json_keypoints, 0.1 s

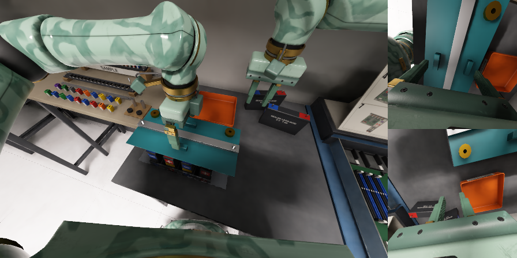R 477 -162 199, 1 0 -100, 24 97 0, 34. L 383 47 167, 0 0 -100, 97 -25 0, 110. Base. Head 4 53. Camera 165 5 454, 60 4 -80, 7 -100 0
{"right": {"points": [475.9, -162.2, 319.1, 470.2, -187.9, 199.0, 483.0, -135.9, 199.2]}, "left": {"points": [382.9, 46.8, 287.5, 446.1, 30.4, 167.7, 320.6, 62.8, 167.2]}, "base": [0.0, 0.0, 0.000], "head": [0.068, 0.925]}

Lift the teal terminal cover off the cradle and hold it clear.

{"right": {"points": [476.0, -162.3, 319.0, 470.3, -188.0, 198.9, 483.1, -136.0, 199.1]}, "left": {"points": [383.5, 46.7, 276.5, 446.9, 30.4, 156.8, 321.0, 62.6, 156.2]}, "base": [-0.1, 0.1, 0.000]}
